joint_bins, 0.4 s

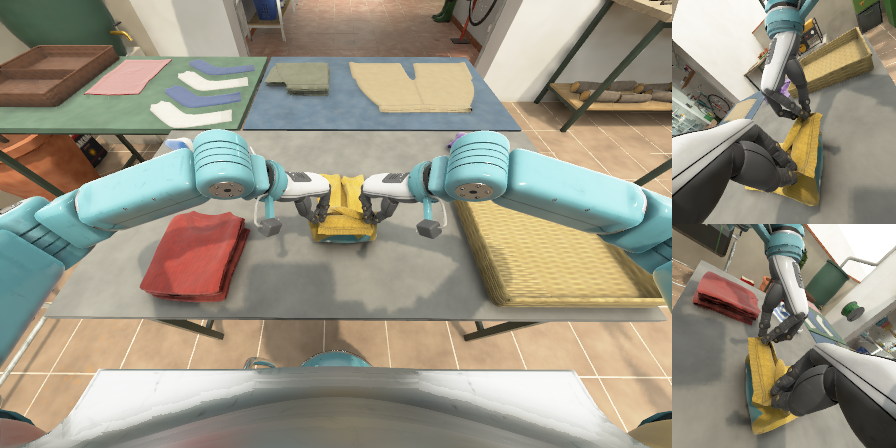R joints 71 47 -71 128 57 -64 33, 421 -76 945, -2 8 -100, 67 74 5, 0, tips 13 41 125, 22 51 126, 5 54 124. L joints 68 38 -68 125 54 -69 34, 423 40 945, -1 -8 -100, -66 75 -5, 0, tips 14 -41 125, 21 -52 126, 3 -53 124. Torso joints 288. Base. Head 0 56. Camera 146 0 1331, 56 0 -83, 0 -100 0

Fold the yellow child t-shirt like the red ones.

142 108 132 77 156 126 97 0 128 128 128 128 128 128 128 128 128 143 114 133 78 158 129 97 0 128 128 128 128 128 128 128 128 128 128 128 128 128 128 128
